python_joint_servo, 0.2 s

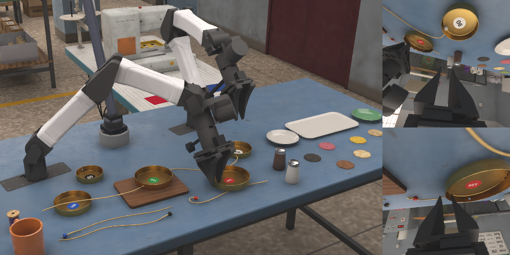R joints 52 45 65 46 118 45, 426 79 27, 58 -1 -81, -1 100 -2, 22. L joints 5 -37 135 37 88 1, 311 271 133, 69 -10 -72, 10 99 -4, 22. Camera 1367 -749 782, -71 56 -43, 61 79 1
right.servo_j([0.900, 0.794, 1.139, 0.802, 2.053, 0.780])
right.gripper.move(0.022)
left.servo_j([0.086, -0.641, 2.364, 0.645, 1.531, 0.019])
left.gripper.move(0.022)

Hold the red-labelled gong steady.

right.servo_j([0.903, 0.792, 1.175, 0.757, 2.060, 0.788])
